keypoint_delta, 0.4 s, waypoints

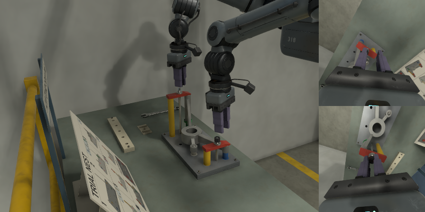R 60 337 985, 0 100 0, -61 0 -79, 16. L 175 415 755, 6 100 -7, -65 -2 -76, 30. Camera 587, -3 40 92, 100 6 0

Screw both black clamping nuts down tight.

R500500500491500489509500513 L498518519501503507475501523
